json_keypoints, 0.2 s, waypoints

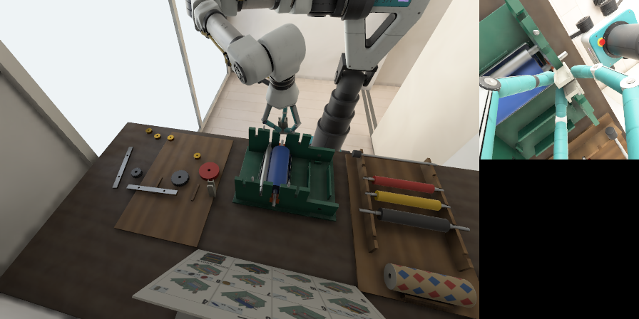R 409 -264 156, -26 9 -96, -42 89 19, 17, tips 0 -10 200, 20 11 203, -8 8 200. Base. Camera 947 -266 644, -61 -17 -77, -22 97 -4
{"arm": {"points": [440.3, -274.3, 271.4, 417.0, -280.0, 152.4, 401.5, -247.5, 159.5], "thumb": [0.0, -9.8, 199.9], "index": [19.9, 11.1, 202.9], "middle": [-8.4, 8.1, 199.5]}, "base": [0.0, 0.0, 0.000]}

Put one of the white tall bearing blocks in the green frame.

{"arm": {"points": [428.7, -266.9, 271.5, 411.6, -271.6, 152.3, 402.0, -252.0, 154.9], "thumb": [0.0, -8.9, 199.7], "index": [7.7, 4.9, 199.0], "middle": [-3.2, 11.0, 198.6]}}
